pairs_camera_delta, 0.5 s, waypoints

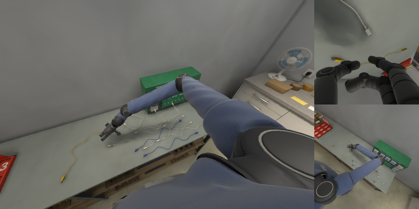R -445 263 873, -66 58 47, -26 41 -87, 0, tips 0 -28 170, 15 13 178, -15 -25 119. Base. Head -24 47. Camera 926, 0 -68 -73

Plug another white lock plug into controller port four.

position x=+116 y=-92 z=+112 rotation rx=+0.2 ry=+20.3 rz=+22.0 grip=+1 thumb thumb_x=+0 thumb_y=+0 thumb_z=+0 index index_x=+0 index_y=+0 index_z=+0 middle middle_x=+0 middle_y=+0 middle_z=+0 | base forward=+0 left=+0 turn_left=+0.0
